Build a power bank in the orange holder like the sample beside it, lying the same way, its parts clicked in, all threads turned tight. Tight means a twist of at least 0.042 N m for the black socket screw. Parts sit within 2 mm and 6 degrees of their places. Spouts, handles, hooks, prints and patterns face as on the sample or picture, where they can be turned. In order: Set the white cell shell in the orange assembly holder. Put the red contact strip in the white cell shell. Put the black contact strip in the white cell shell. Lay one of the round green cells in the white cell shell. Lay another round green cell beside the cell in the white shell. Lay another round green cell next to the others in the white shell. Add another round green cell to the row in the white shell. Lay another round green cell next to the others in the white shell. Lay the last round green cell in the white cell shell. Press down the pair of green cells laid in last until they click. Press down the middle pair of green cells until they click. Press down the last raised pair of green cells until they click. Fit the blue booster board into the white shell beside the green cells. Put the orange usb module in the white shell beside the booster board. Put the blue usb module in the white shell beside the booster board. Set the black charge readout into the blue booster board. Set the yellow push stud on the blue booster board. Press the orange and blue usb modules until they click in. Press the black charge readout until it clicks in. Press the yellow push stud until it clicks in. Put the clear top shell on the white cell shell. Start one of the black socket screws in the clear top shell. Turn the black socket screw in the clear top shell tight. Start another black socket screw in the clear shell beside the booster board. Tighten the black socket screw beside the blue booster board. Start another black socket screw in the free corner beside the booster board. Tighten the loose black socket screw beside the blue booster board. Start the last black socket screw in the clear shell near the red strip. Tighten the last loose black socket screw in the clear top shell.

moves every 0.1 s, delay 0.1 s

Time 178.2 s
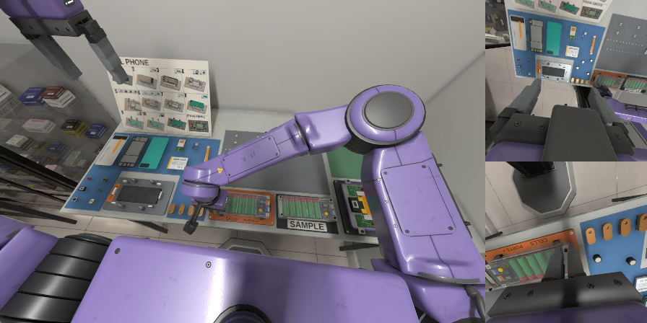C558 R478636288500600500400500496012e554547298 L426548332500600500599500488094e386527265 E507558

R500500500500431500500
R500500499500432500500e498495498
R500500499500438499500
R500500500500447499500
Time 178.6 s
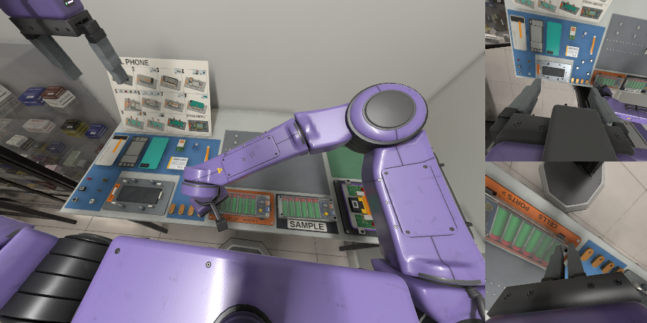C558 R478636288500600500437500423012e553545297 L426548332500600500599500488094e386527265 E507558

R500500501500466500500
hold
hold
hold
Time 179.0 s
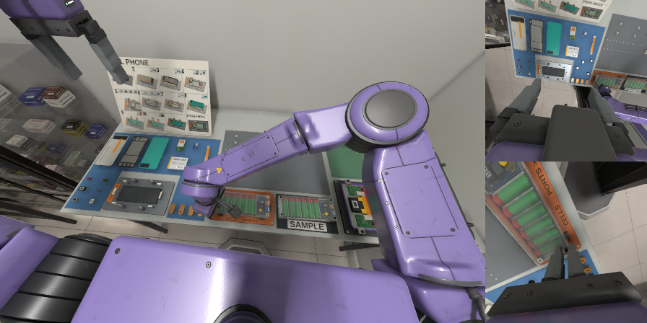C558 R478636288500600500462500407012e553545297 L426548332500600500599500488094e386527265 E507558

hold
R500499499500515500488
R500499499500531500500
R501500500500549500500
R501500500500560500500
